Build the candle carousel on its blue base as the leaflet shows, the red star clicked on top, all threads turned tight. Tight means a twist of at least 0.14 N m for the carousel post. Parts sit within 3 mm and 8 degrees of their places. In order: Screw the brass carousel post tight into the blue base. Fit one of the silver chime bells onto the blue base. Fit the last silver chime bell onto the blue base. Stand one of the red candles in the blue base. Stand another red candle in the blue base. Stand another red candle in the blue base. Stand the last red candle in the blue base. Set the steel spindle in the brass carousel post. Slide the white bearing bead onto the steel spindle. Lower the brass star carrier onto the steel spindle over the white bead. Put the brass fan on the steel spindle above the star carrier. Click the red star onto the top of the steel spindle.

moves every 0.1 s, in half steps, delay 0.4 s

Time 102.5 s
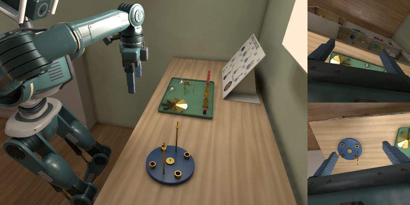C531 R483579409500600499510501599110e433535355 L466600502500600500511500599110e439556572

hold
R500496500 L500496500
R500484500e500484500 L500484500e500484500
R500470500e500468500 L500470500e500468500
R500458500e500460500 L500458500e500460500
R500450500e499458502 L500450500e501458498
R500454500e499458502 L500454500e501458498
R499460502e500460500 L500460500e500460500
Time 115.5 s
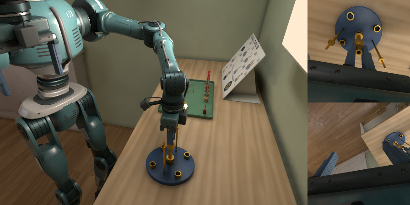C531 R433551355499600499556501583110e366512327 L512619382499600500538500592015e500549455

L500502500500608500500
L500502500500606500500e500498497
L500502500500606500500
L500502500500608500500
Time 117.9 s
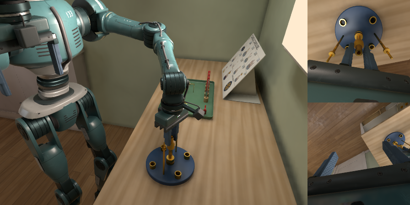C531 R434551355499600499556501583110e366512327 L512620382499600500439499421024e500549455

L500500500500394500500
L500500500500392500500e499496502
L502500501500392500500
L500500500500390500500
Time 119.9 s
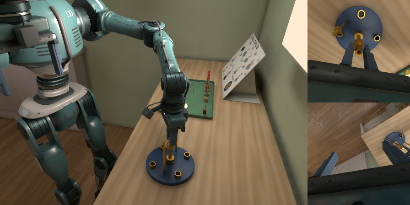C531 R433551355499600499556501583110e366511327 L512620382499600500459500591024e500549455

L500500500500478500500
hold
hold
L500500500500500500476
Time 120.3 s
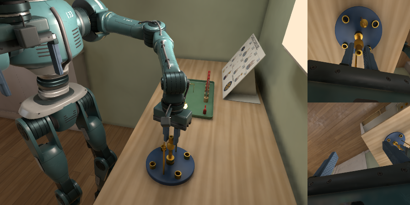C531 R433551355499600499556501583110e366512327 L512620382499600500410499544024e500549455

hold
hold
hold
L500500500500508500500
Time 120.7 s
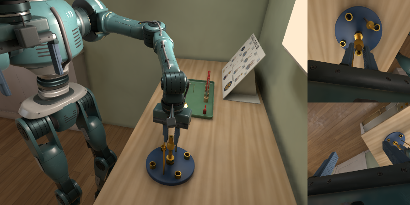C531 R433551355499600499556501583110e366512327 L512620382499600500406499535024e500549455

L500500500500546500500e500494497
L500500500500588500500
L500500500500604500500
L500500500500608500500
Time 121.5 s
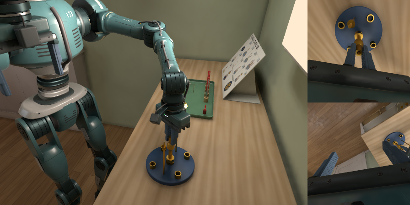C531 R434551355499600499556501583110e366512327 L512620382499600500455500589015e500549455

L500500500500608500500
L500500500500608500500
L500500500500608500500
L500500500500608500500e500496500
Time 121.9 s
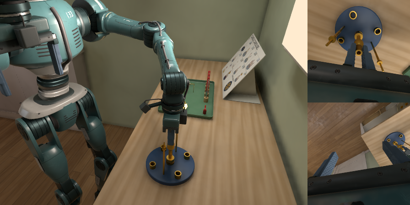C531 R433551355499600499556501583110e366512327 L512620382499600500525500597015e500549455

L500500500500608500500
L500500500500608500500
L500500500500608500500
L500500500500608500500e500494500
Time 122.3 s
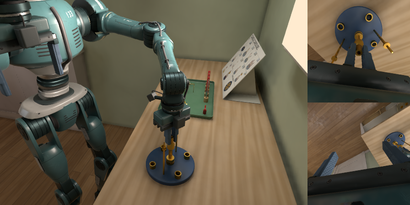C531 R434551355499600499556501583110e366512327 L512620382500600500588500547015e500550455

L500500500500610500500
L500500500500608500500
L500500500500610500500
L500500500500608500500
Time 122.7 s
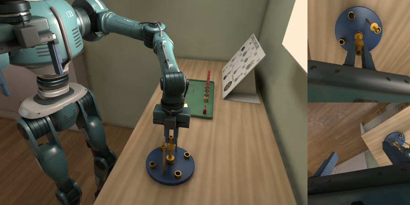C531 R434551355499600499556501583110e366511327 L512620382500600500591500458015e500549455

L500500500500608500500e501496498
L500500500500608500500
L500500500500608500500
L500500500500608500500
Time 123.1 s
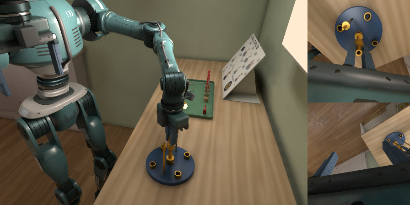C531 R434551355499600499556501583110e366511327 L512620382500600500530500405015e500550455

L500500500500610500500e500496497
L500500500500602500510
L500500500500562500509
L500500500500520500500
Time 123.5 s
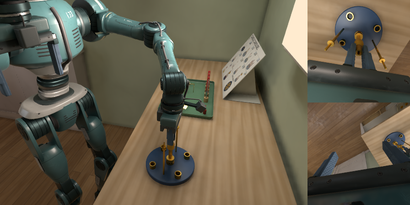C531 R434551355499600499556501583110e366512327 L512620382500600500460499408015e500550455

hold
L500500500500492500500
L500500500500454500500
L500500500500414500500
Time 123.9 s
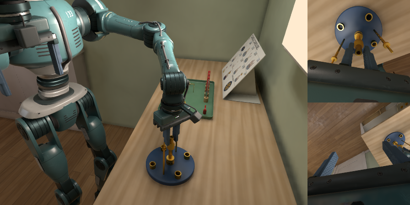C531 R434551355499600499556501583110e366512327 L512620382499600499416499446024e500550455

L500500500500394500500e500496500
L500500500500392500500
L500500500500392500500
L500502500500390500500e499498494
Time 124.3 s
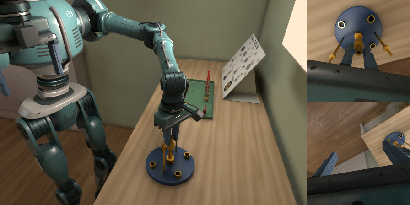C531 R433551355499600499556501583110e366512327 L512620382500600499431499428024e500550455

L500500500500390500500
L500498500500392500500
L499500502500392500500e500500500
L502502501500392500500
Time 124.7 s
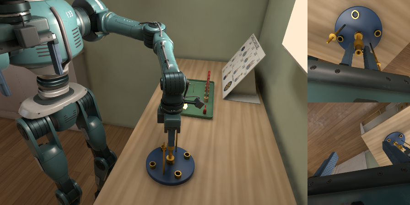C531 R433551355499600499556501583110e366512327 L512620382500600500505500400024e500550455

L500500500500392500500
L500500500500392500500e500496497
L500500500500392500500
L500500500500392500500
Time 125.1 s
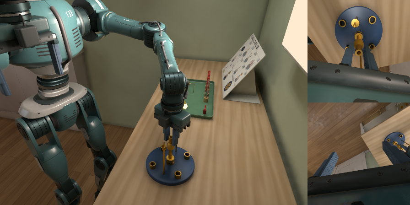C531 R434550355499600499556501583110e366511327 L512620382500600500577500436024e500549455

L498500499500394500500e499498494
L500500500500392500500
L500498500500392500500
L499500502500392500500e500498503
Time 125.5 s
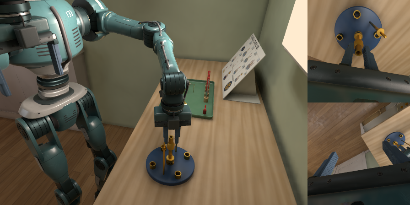C531 R433551355499600499556501583110e366512327 L513620382500600500599500514024e500549455

L500500500500392500500
L500500500500392500500
L500502500500392500500e500498500
L500500500500390500500
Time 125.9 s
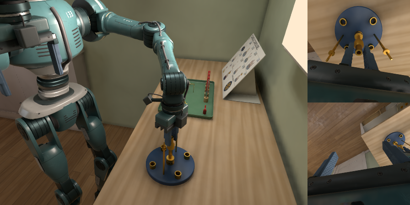C531 R433551355499600499556501583110e366512327 L512620382499600500557500582024e500549454

L500498500500392500500
L500500500500392500500e500496503
L500500500498392499500
L498500499500400500500
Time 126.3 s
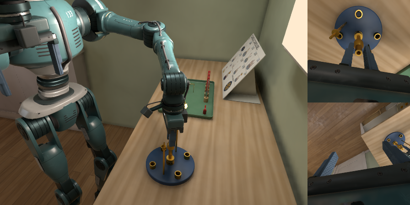C531 R434551355499600499556501583110e366512327 L513620382499600500479499598024e500549454

L500502500500438500500
L500500500500478500500
hold
hold
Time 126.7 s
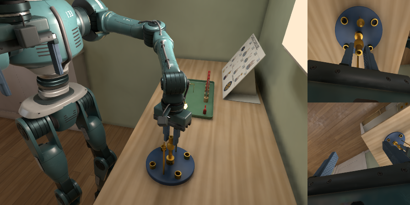C531 R433551355499600499556501583110e366512327 L512620382499600500414500551024e500548455

L500500500500502500476
hold
hold
hold
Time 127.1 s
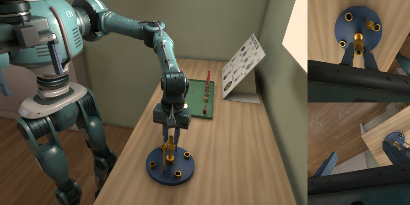C531 R433551355499600499556501583110e366512327 L512620382499600500406499534024e500549455

L500500500500508500500
L500500500500546500500e500496497
L500500500500586500500
L500500500500604500500
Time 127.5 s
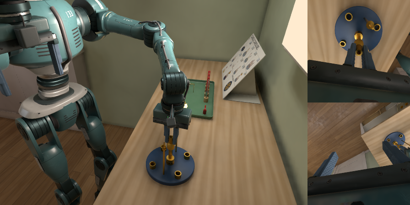C531 R434551355499600499556501583110e366512327 L512620382499600500406499535015e500549455

L500500500500608500500e500500497
L500500500500608500500
L500500500500610500500
L500500500500606500500e500498497
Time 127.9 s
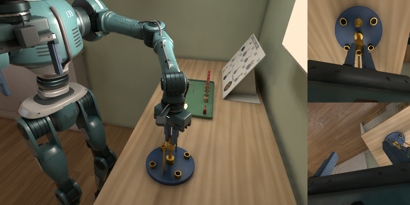C531 R434551355499600499556501583110e366511327 L512620382499600500430500572015e500549455

L500500500500606500500
L500500500500608500500
L500500500500608500500
L500500500500608500500e500498500
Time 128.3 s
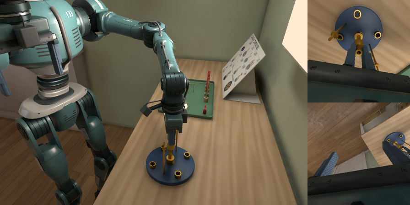C531 R433551355499600499556501583110e366512327 L512620382499600500505500600015e500549455

L500500500500610500500
L500500500500606500500
L500500500500606500500e500498503
L500500500500608500500
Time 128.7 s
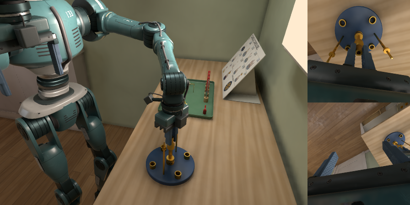C531 R434551355499600499556501583110e366512327 L512620382499600500577500564015e500550455

L500500500500610500500
L500500500500608500500e500498503
L500500500500608500500
L500500500500608500500
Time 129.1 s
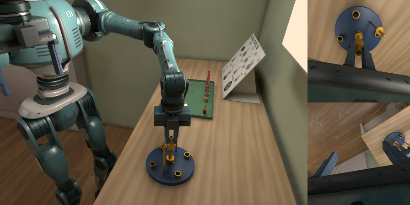C531 R433551355499600499556501583110e366512327 L512620382500600500599500487015e500549455

L500500500500608500500e500498503
L500500500500608500500
L500500500500606500500
L500500500500608500500
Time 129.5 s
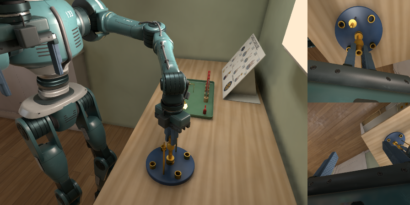C531 R433551355499600499556501583110e366512327 L512620382500600500557500418015e500549455

L500500500500610500500e500496500
L500500500500608500500
L500500500500600500510
L500500500500562500509
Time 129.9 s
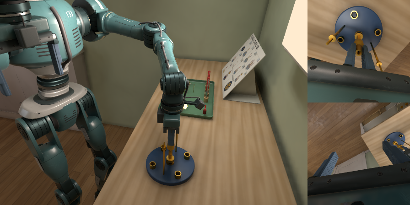C531 R434551355499600499556501583110e366512327 L512620382500600500479499402015e500550455

L500500500500522500500
L500500500500504500500
L500500500500492500500
L500502500500454500500e500494500
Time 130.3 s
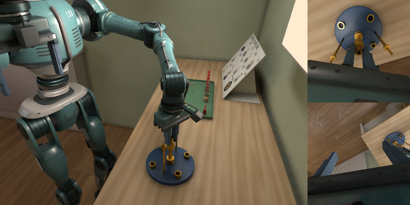C531 R434551355499600499556501583110e366512327 L512620382499600499418499443023e500550455

L500502500500414500500
L500498500500394500500
L500498500500392500500
L500500500500394500500e500496497
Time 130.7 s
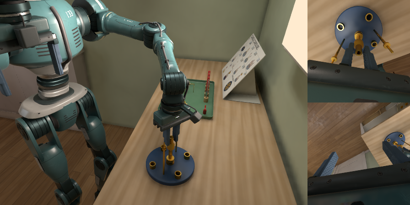C531 R433551355499600499556501583110e366512327 L512620382499600499419499441024e500550455

L500502500500392500500
L500500500500392500500
L500500500500392500500e500498497
L500500500500392500500
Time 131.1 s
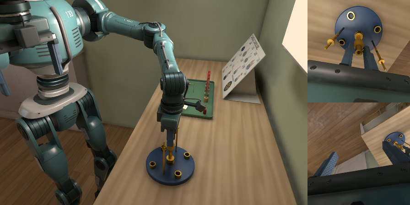C531 R433551355499600499556501583110e366512327 L512620382500600500485499401024e500550455

L500500500500392500500
L500500500500392500500e500498497
L502500501500392500500
L500498500500392500500
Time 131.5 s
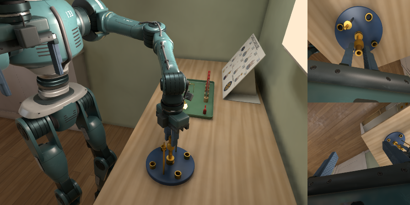C531 R434551355499600499556501583110e366512327 L512620382500600500563500422024e500550455

L499500502500392500500e500498500
L500500500500392500500
L500500500500390500500
L500502500500390500500e500498497
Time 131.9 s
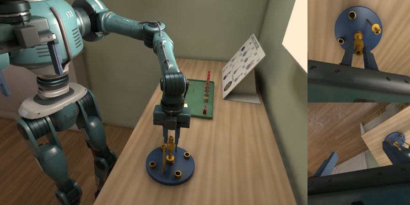C531 R433551355499600499556501583110e366512327 L513620382500600500600500493024e500549455

L500500500500392500500
L498498499500394500500
L500500500500392500500e500498497
L500500500500392500500
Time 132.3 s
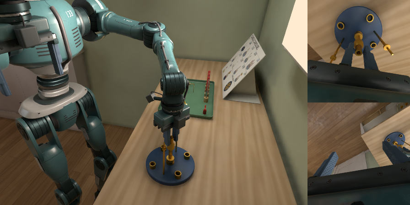C531 R434551355499600499556501583110e366511327 L512620382500600500573500569024e500550455

L500500500500394500500
L499502502500392500500e501498498
L500500500498392499500
L500498500498390499500
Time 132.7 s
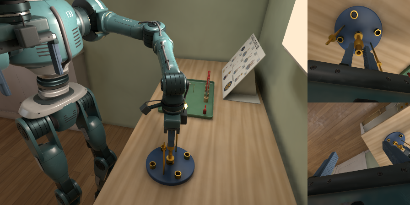C531 R434550355499600499556501583110e366512327 L513620382499600501500499600024e500549454

L500500500500398500500
L500500500500438500500
L500500500500480500500
L500500500
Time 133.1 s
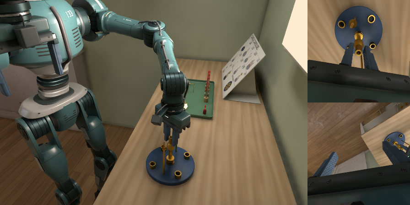C531 R433551355499600499556501583110e366512327 L512620382499600500426500568024e500549454

L500500500500500500500
hold
L500500500500500500476
hold
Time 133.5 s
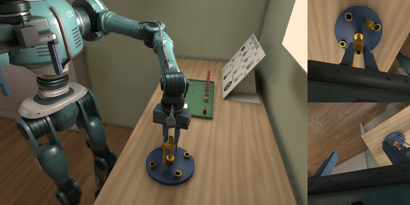C531 R433551355499600499556501583110e366512327 L512620382499600500406499535024e500549455

hold
hold
L500500500500508500500
L500500500500546500500e500494500
L500500500500586500500
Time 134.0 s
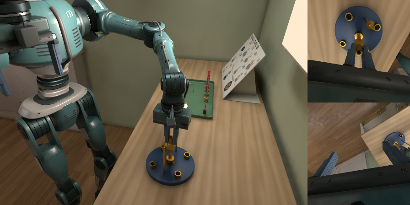C531 R434551355499600499556501583110e366512327 L512620382499600500406499535015e500549455

L500500500500606500500
L500500500500608500500e500498497
L500500500500606500500
L500500500500608500500
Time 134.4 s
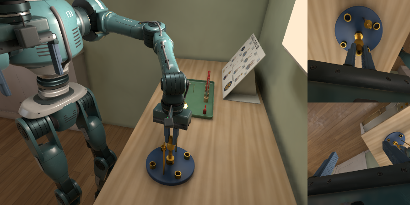C531 R433551355499600499556501583110e366512327 L512620382499600500412500548015e500549455

L500500500502610501500
L500500500502610501500e497498498
L499500502500608500500
L499500502500610500500
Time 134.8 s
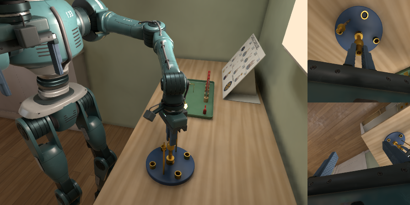C531 R433551355499600499556501583110e366512327 L512620382499600500474500597015e500549455

L500500500502608501500e498498496
L500500500502606501500
L500500500500610500500
L499500502500608500500
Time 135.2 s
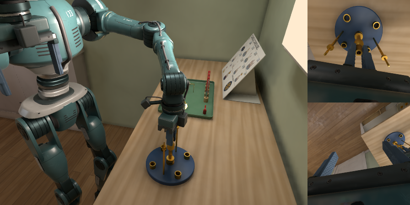C531 R434551355499600499556501583110e366511327 L512620382499600500563500578015e500550455

L500500500500608500500e500496500
L500500500500608500500
L500500500500608500500
L500500500500610500500
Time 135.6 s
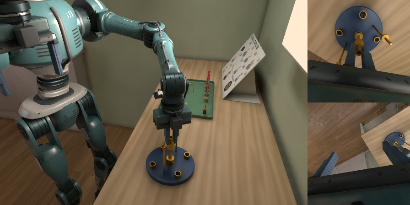C531 R433551355499600499556501583110e366512327 L512620382500600500598500518015e500550455

L500500500500608500500e500496500
L500500500500606500500
L500500500500608500500
L500500500500608500500
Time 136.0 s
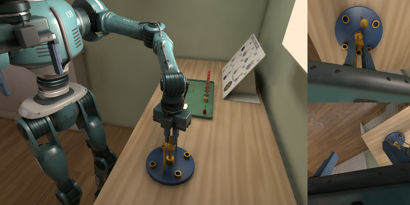C531 R433551355499600499556501583110e366512327 L512620382500600500580500440015e500550455

L500500500500608500500e500496503
L500500500500608500500
L500500500500606500500
L500500500500600500510
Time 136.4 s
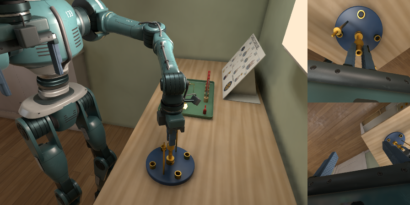C531 R433551355499600499556501583110e366512327 L512620382500600500510500400015e500550455

L500500500500562500509
hold
hold
L500500500500492500500e500492500
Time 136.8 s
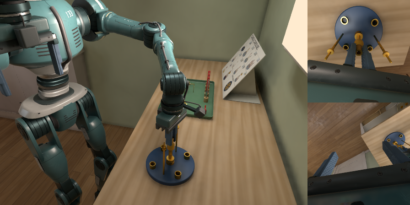C531 R434551355499600499556501583110e366512327 L512620382500600500427499431016e500550455

L500500500500452500500e500492500
L500500500500408500500
L500500500500386500500
L500500500500384500500e500498500
